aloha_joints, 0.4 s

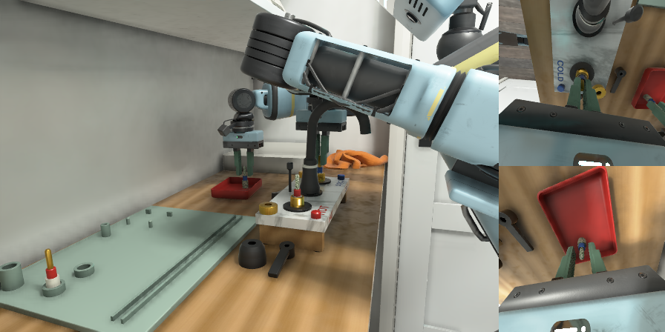R joints 125 22 -93 62 95 -91 -53, 645 -173 55, -1 0 -100, 100 6 -1, 26. L joints 141 -3 -94 91 -70 85 0, 399 -104 118, 1 0 -100, 100 -6 1, 7. Torso joints 359. Base. Camera 179 714 287, 44 -87 -21, -89 -44 -3
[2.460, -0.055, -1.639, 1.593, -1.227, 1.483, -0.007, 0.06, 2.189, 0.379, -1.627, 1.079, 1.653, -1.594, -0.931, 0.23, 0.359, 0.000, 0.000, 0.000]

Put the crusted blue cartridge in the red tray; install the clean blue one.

[2.460, -0.055, -1.639, 1.593, -1.226, 1.483, -0.007, 0.23, 2.189, 0.379, -1.627, 1.080, 1.653, -1.594, -0.931, 0.23, 0.359, 0.000, 0.000, 0.000]
